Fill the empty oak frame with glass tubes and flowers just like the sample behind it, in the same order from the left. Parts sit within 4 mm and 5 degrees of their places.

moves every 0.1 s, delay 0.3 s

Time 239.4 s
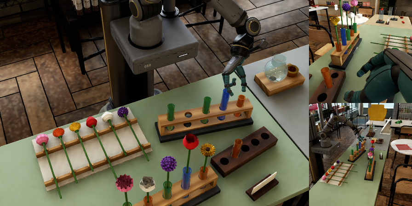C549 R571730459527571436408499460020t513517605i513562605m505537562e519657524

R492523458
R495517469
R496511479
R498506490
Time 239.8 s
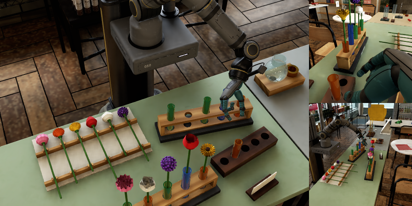C549 R568739440527572436408499460020t513517605i513562605m505537562e521665513

R499502496
hold
hold
hold
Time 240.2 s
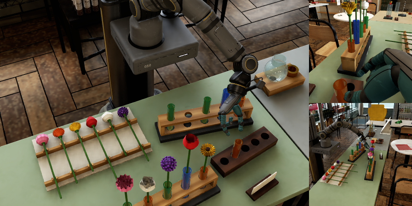C549 R566744431528572436408500460020t513517605i513562605m505537562e522670509

hold
hold
R500500500
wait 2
R502505495
R504510490
R506515486
R506517485
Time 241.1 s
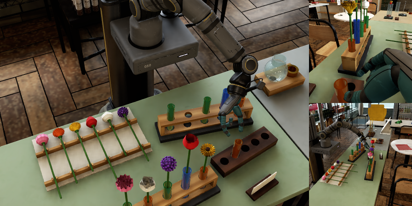C549 R567745431528572436408500460020t513517605i513562605m505537562e522670509

R504514487
R503510490
R502505494
hold
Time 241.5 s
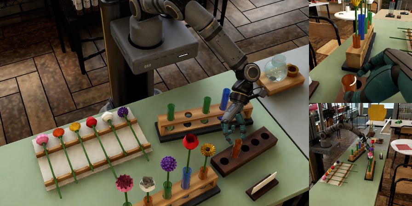C549 R569750426528572436408500460020t513517605i513562605m505537562e524676506

hold
Rt500504500i500498500
Rt500506500i500496500
Rt500506500i500496500
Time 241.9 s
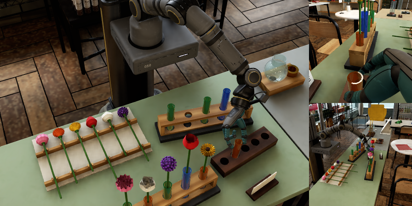C549 R570752424528572436408500460020t513517605i513562605m505537562e526679505

Rt500505500i500496500
R499500500t500505500i500495500
Rt500505500
Rt500502499i501498499
Rt500506498i501494499m500500498
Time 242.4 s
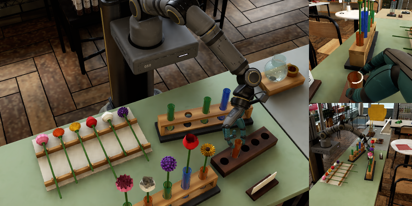C549 R570752424528572436408500460012t513522605i513558605m505537562e526679505

R499498500m500500497
R499489500t500507498i500493499
R499478500m500500497
R497468502
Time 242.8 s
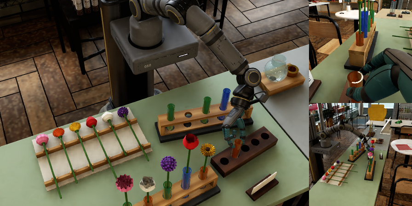C549 R570752424528572436408500460010t513524605i513557605m505537561e525679505

R493464506500501500500m500500497
R483470514500504500500
R474478523500506500500
R464484533500508500500
